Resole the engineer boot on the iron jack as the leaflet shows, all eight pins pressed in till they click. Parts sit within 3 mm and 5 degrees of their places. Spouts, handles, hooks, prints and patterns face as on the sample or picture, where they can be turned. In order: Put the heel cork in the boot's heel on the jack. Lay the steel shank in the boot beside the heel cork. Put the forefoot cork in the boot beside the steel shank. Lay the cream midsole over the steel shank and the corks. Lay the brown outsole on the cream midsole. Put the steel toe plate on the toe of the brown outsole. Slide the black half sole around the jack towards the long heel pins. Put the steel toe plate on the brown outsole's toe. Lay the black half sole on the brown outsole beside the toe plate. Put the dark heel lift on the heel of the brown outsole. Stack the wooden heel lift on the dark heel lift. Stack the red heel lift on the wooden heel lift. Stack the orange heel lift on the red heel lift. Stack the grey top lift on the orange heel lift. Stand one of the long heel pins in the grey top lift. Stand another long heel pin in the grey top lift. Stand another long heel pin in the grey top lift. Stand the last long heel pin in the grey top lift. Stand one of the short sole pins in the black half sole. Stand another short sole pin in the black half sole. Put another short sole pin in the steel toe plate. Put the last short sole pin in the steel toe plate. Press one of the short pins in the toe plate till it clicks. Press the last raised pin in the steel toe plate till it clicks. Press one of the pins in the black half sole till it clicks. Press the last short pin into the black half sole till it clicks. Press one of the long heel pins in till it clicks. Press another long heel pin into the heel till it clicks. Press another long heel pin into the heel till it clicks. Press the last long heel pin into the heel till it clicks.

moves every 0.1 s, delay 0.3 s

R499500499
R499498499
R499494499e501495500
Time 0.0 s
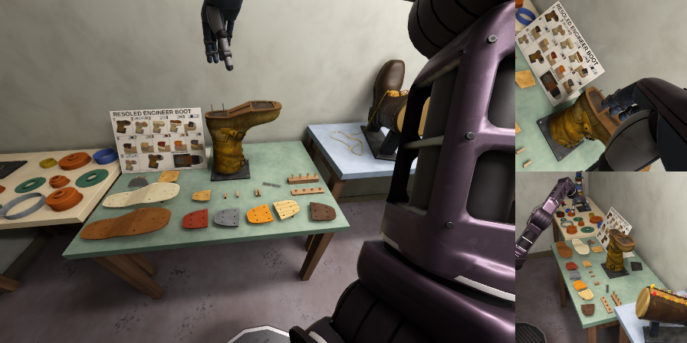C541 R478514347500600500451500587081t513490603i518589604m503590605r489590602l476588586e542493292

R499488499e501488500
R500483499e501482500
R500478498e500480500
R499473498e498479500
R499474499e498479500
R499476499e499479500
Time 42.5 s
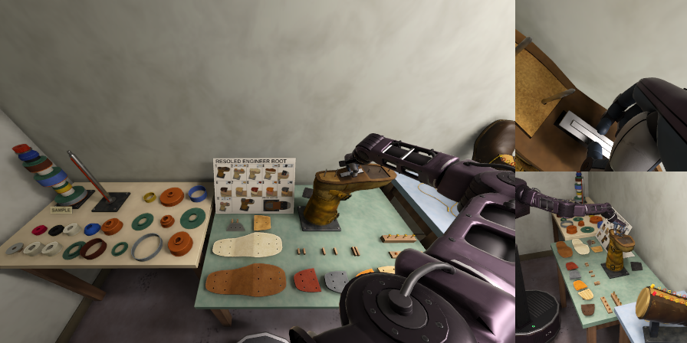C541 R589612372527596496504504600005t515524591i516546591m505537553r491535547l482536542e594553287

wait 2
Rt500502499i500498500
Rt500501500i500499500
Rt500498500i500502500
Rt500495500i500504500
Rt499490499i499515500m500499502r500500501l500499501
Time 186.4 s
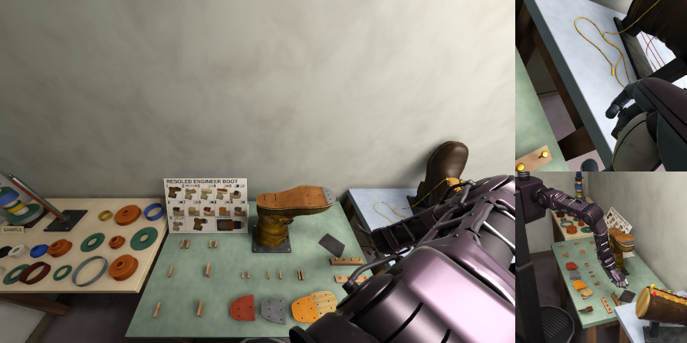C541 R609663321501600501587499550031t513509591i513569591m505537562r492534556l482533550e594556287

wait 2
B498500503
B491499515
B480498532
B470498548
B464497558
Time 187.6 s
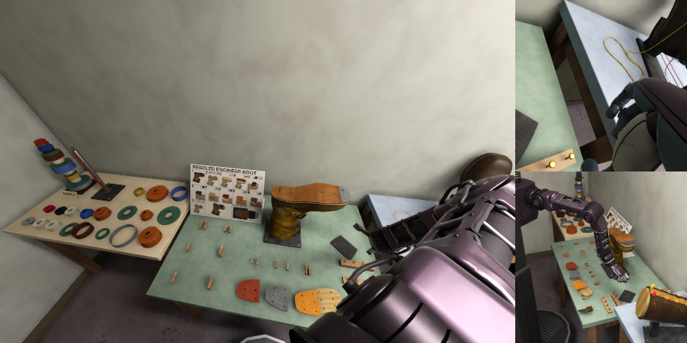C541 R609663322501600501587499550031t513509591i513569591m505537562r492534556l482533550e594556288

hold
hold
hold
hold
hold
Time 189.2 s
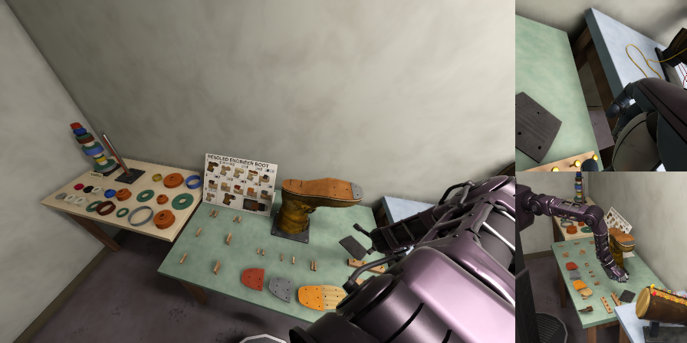C541 R609664322501600501587499550031t513509591i513569591m505537562r492534556l482533550e594557287

R499507500
hold
hold
hold
hold
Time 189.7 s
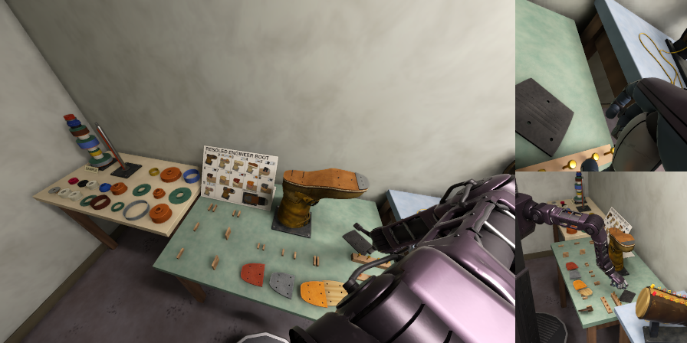C541 R609662322501600501587499550031t513509591i513569591m505537562r492534556l482533550e594556287

hold
Rt500499502i499502504
Rt501495508i499508510
Rt501488512i499515512
Rt500483510i501516508
Rt500486505i501508504
Ri501504500
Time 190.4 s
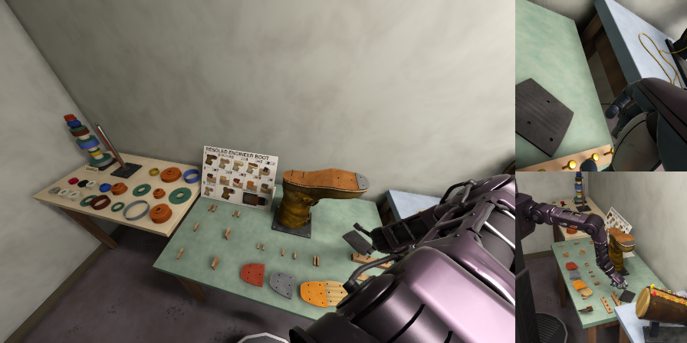C541 R609663322501600501587499550034t513508594i512573596m505537562r492534556l482533550e594556287

Rt499497499
hold
hold
hold
hold
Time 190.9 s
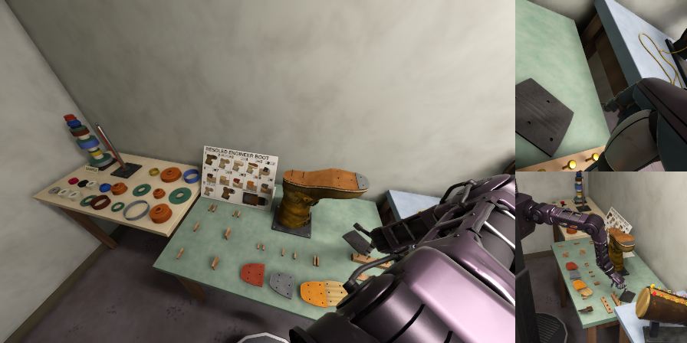C541 R609663322501600501587499550059t514490603i513587605m505537562r492534556l482533550e594556287

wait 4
R499502510
R500505522
R499510532499500499500
R499515535
R498522530
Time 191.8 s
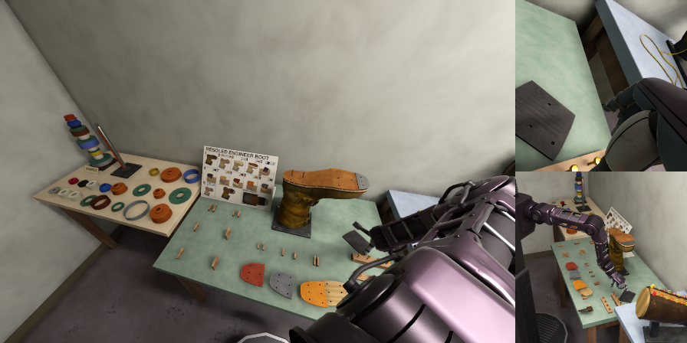C541 R609663324501600501587499550060t513489603i513587604m505537562r492534556l482533550e594557287

R499526520500500501500
R499525509
R499521503
R499512500
hold
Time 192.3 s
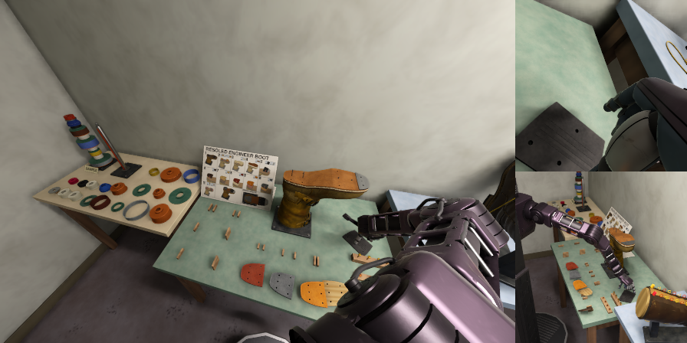C541 R609674338500600499587500550060t513489603i513587604m505537562r492534556l482533550e591572289

hold
hold
hold
hold
hold
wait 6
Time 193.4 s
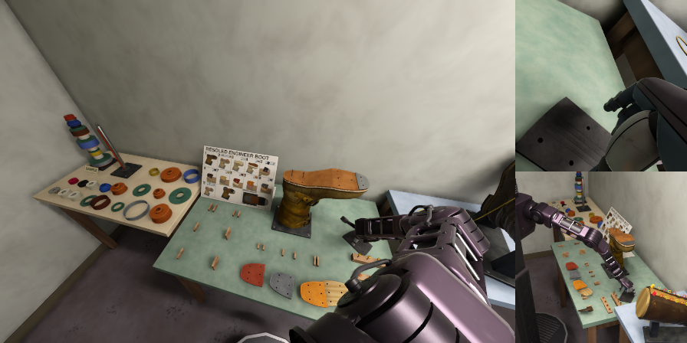C541 R609678339500600500587500550060t513489603i513588604m505537562r492534556l482533550e589578289

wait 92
R499509500501499500500
R500517501
R500518500
R499512500500500499500
R499506499
hold
hold
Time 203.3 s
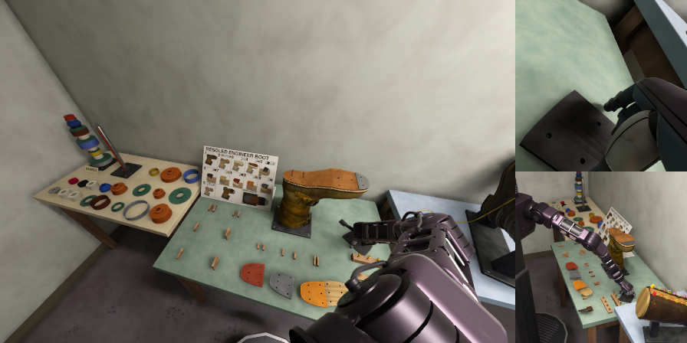C541 R609684339500600501586500550060t513489603i513588604m505537562r492534556l482533550e586583289

hold
R499500500
Rt500501500i500502499
Rt500504502i500498501
Rt500510502i500495501
Ri500495501
Ri500494501
R500501500
Rt500507501i500495501m500500499r500500498l500500499
Ri500495501m500500498
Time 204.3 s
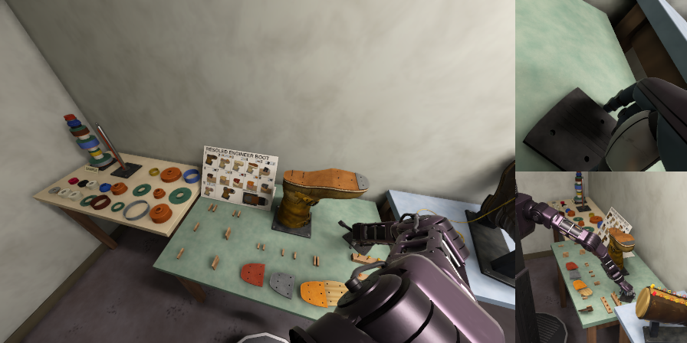C541 R609685339501600500586499550056t512492604i513585605m505537562r492534556l482533550e586585289

R500500499m500500497r500500498l500500498
Rt500507501r500501498
hold
hold
hold
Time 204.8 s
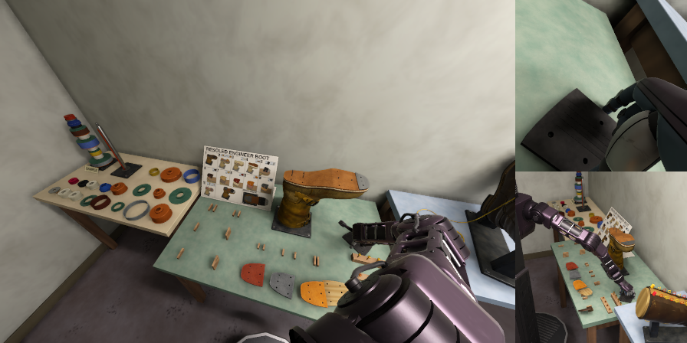C541 R609685339501600500586499550053t512494604i513583605m505537560r492534554l482533548e586585289

R499499500
R499495500
R499487500t500506501i500495501
R501478500
R507470500
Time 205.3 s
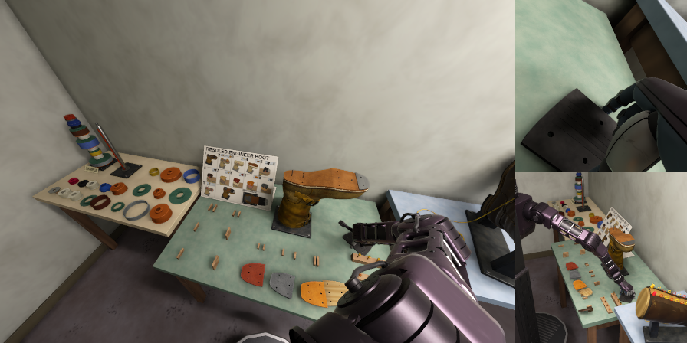C541 R609684339501600500586499550052t512495604i513583605m505537559r492535552l482533548e586585289

R514464501501500500500
R523459502502500501500
R529455503503500502500
R531452502503500502500
R528449503504500502500
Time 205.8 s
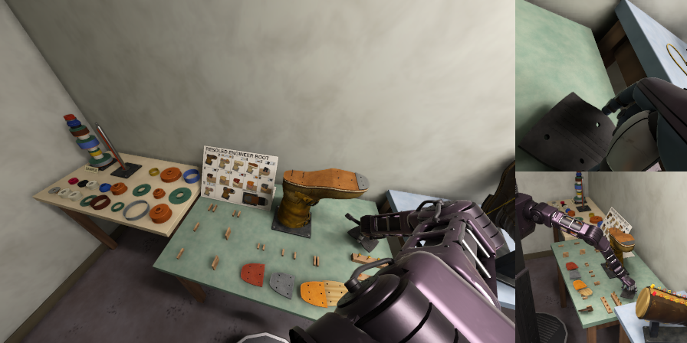C541 R613671339501600502586498550049t512497604i513581605m505537559r492534552l482533548e591573289

R524447502504500502500
R519445502504500502500
R512444502504500502500
R504443502503500501500
R495443502502500501500
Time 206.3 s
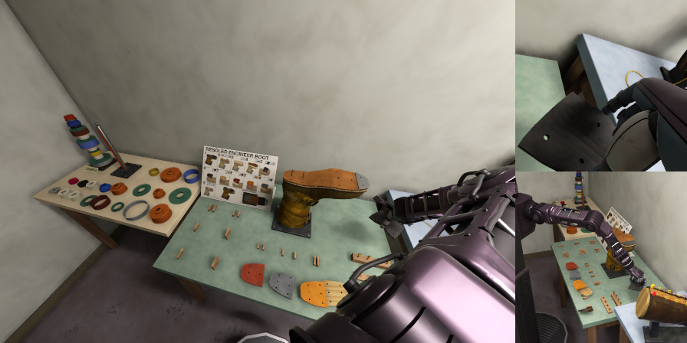C541 R628645341497600508586498550049t512497604i513581605m505537559r492535552l482533548e594551287

R486445503501501501500
R476447505500506500500e475453504
R468452505499512499500e469457509
R462459506497517499500e466463512
R459467507496519500500e467473513
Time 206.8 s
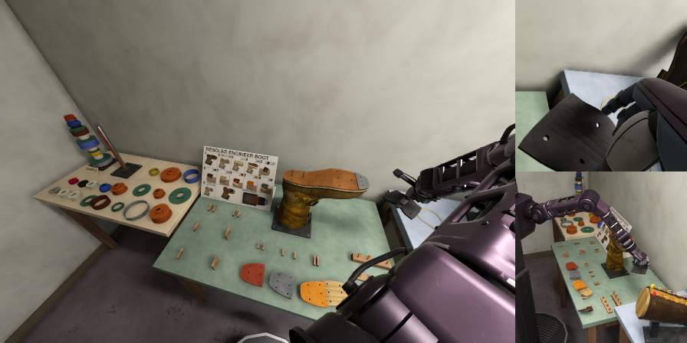C541 R627616343496599513587498549049t512497604i513581605m505537559r492535552l482533548e589526285

R459473507496519500500
R459478507496519500500
R458482509496520500500e483496512
R456486510496520500500e489504514
R454490512496520501500e493511517
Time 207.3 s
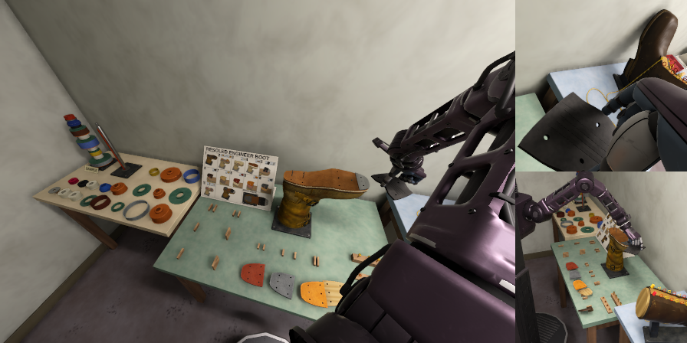C541 R608598347501600509598498520049t512497604i513581605m505537559r492535552l482533548e573508290

R453495514496519501500e487513523
R455503515497517501500e477514528
R459511515498514501500e470515530
R472515511499510501500
R486515506500505500500
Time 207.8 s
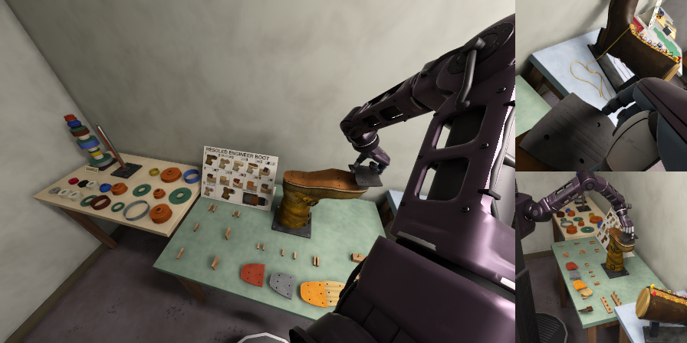C541 R585593353502600501599498485049t512497604i513581605m505537559r492535552l482533548e565509298

R496510501501502500500
hold
hold
hold
hold
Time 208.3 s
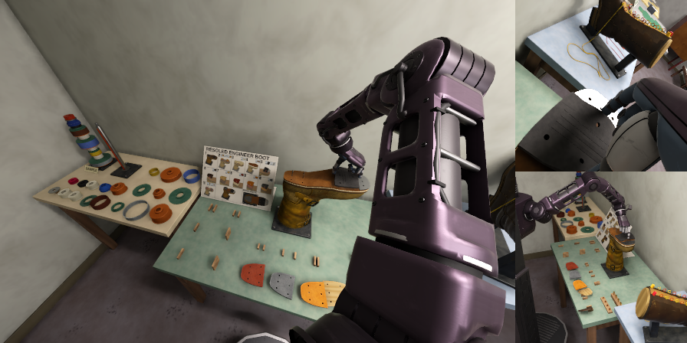C541 R575599357502600500596498473049t512497604i513581605m505537559r492535552l482533548e555515308

hold
hold
R500499498
hold
hold
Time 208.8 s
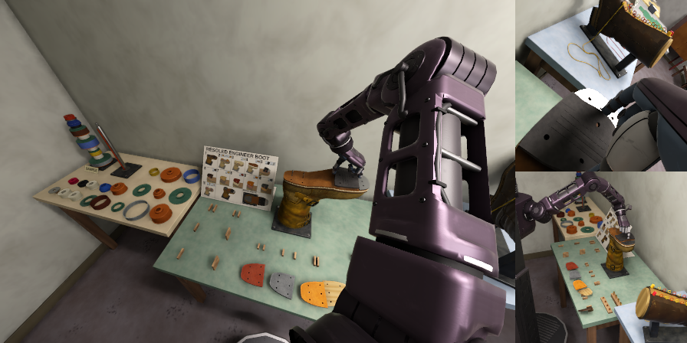C541 R575599357501600500596499473049t512497604i513581605m505537559r492535552l482533548e555515308

hold
R500504498499499500500
R501507498
R500506498
hold
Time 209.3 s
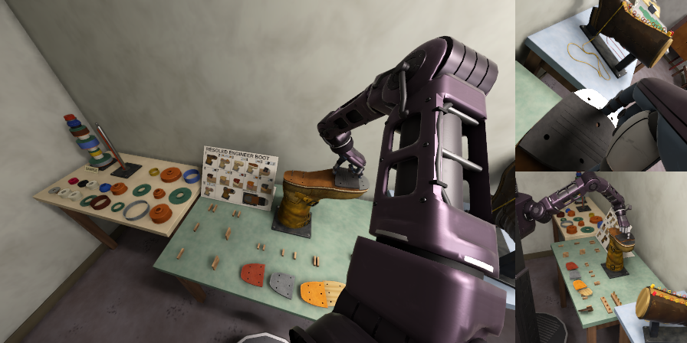C541 R575599357501600500596499473049t512497604i513581605m505537559r492535552l482533548e555515308

hold
hold
R499501499
R499502500
hold
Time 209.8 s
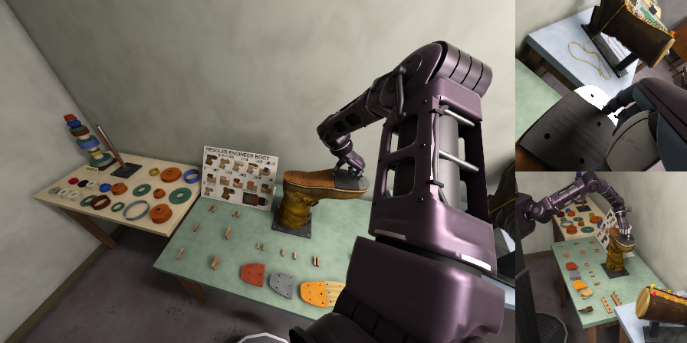C541 R576601357501600499596498474050t512497604i513582605m505537559r492535552l482533548e556516309

hold
hold
Rt500502500i500498500
Rt500501500i499500500
Rt500498500i500502500
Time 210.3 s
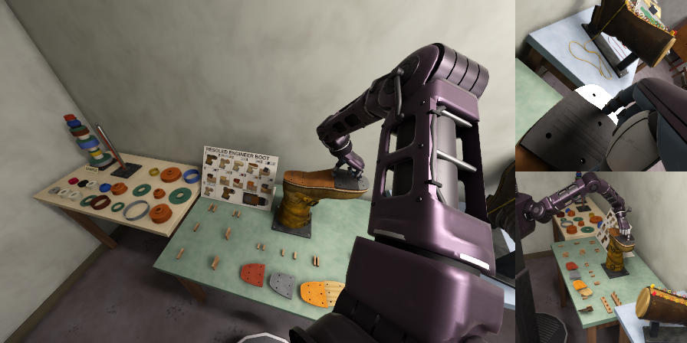C541 R575602357501600499596498474050t512496604i512582605m505537559r492535552l482533548e555517309

Rt500496500i500504500
Rt500493499i501506499m500500501r500500501l500500501
Rt500495499i500504499m500500502r500500502
Rm500500503
Rl501500501
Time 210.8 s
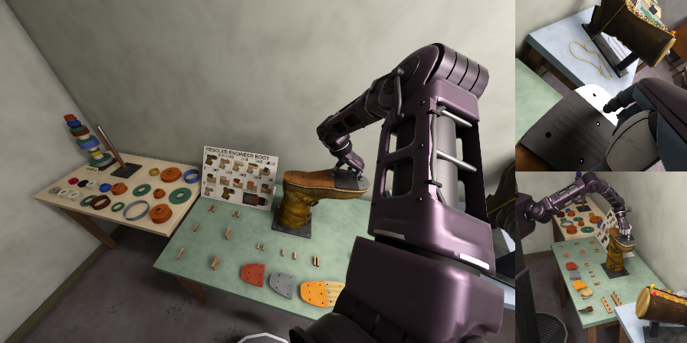C541 R575602357501600499596498474056t512493604i512586605m505537559r492535552l482533548e555517309

Rr500500501
Rt500501500l501500501
Rl500500501
Rr500499501
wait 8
R500492497
R503486493500501499500
R509485482501503499500
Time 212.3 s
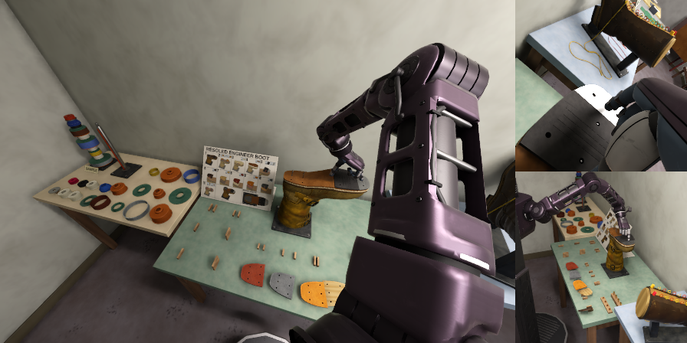C541 R575602357501600499596498474060t512490603i512589604m505537562r492533556l482533550e555517309

R516489471502506499500
R523493460504510499500
R527495453505512499500
R528498450506514500500e528486467
R528500450507515500500e527489466
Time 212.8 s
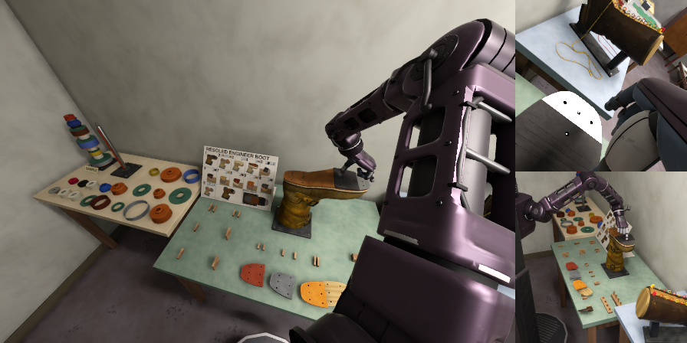C541 R581597348503600501595498468060t512490603i512589604m505537562r492533556l482533550e559511304

R528504450508516500500e527493465
R528505451508517499500e524495466
R526508452508517499500
R524510454508517498500
R522513456508517496500
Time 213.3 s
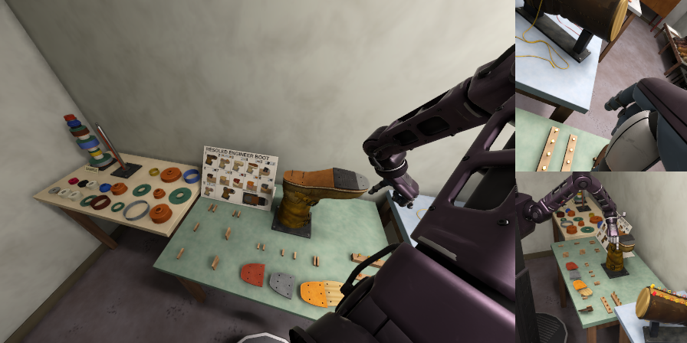C541 R595597324504599514583504445060t512490603i512589604m505537562r492533556l482533550e571504287

R520515458507517494500
R517517460506517493500
R515520461505517493500
R512523463504518492500
R509525466503518491500
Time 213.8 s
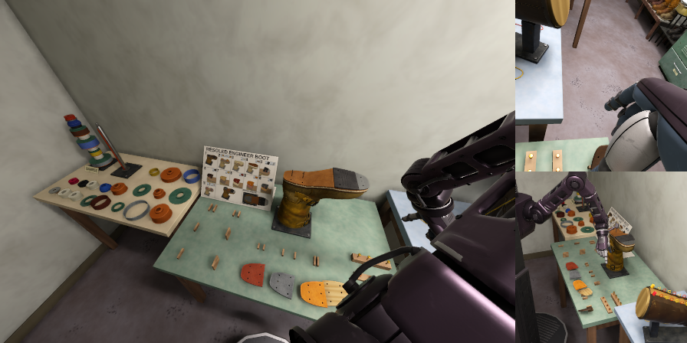C541 R608604301516595525564510423060t512490603i512589604m505537562r492533556l482533550e577502276

R506528469501518491500
R503531472500517491500
R500533475500518491500
R497535478499518491500
R493537481498518492500
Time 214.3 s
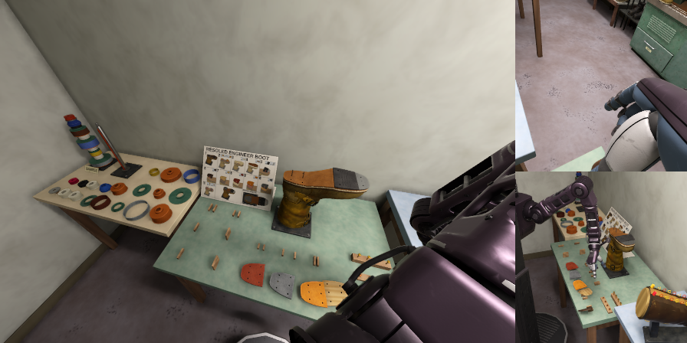C541 R614617283537590522538507408060t512490603i512589604m505537562r492533556l482533550e582511280

R491539484498518492500
R488541487498518493500
R486543489498518493500
R483546492498517494500
R481549494498517494500
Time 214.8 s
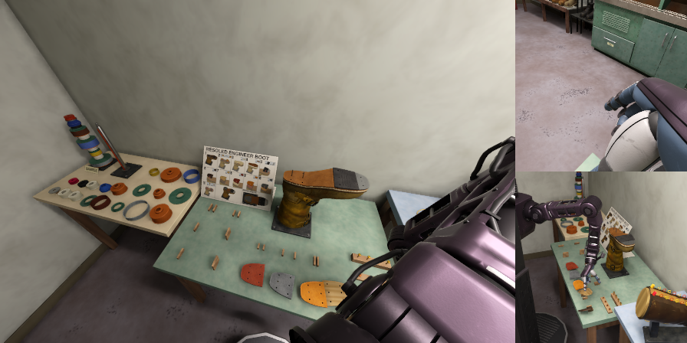C541 R612636272555584505508501400060t512490603i512589604m505537562r492533556l482533550e591533286

R482550497499515495500
R485548499501512496500
R490538500501507497500
R495526500
R498512500
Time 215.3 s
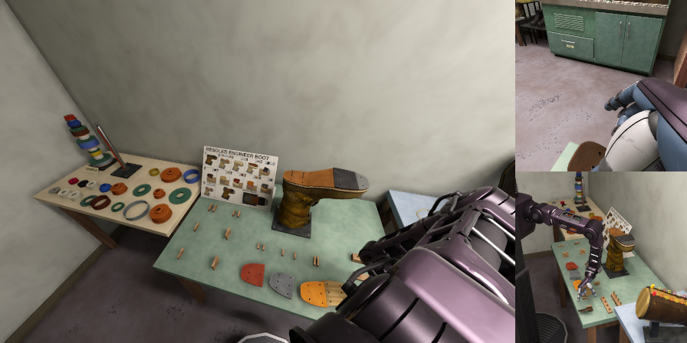C541 R604661268561577485478498402060t512490603i512589604m505537562r492533556l482533550e594563287

R499504500501500500500
hold
hold
hold
hold
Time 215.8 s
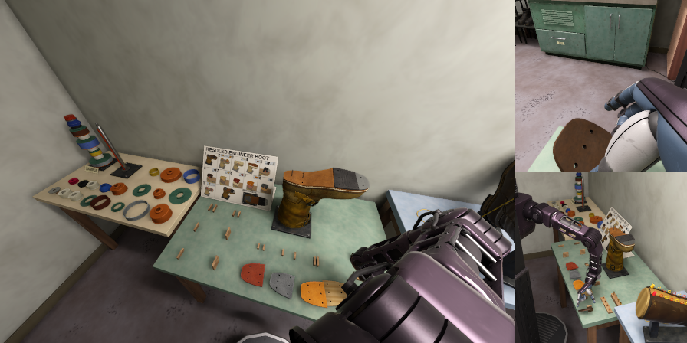C541 R603670268562576483474500404060t512490603i512589604m505537562r492533556l482533550e592576286

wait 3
Ri501500500m500500501
Ri503500500m499500510
Rt501499500i505500500m498512529
Ri506502500m499531539
Ri505503499m500549532
Rm501538515
Rm501523502
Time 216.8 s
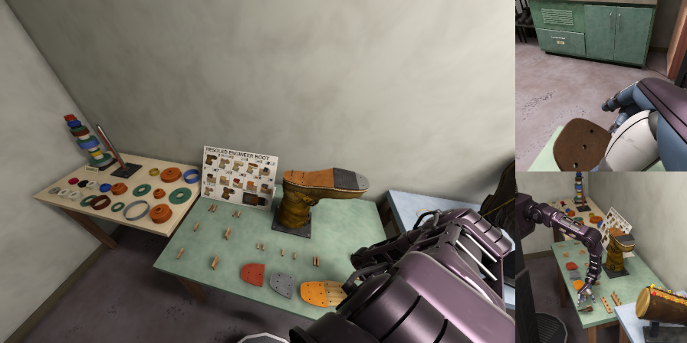C541 R603670268562576483474500404061t512490603i516586605m504540582r492533556l482533550e592576286

Rm501511499
hold
hold
hold
hold
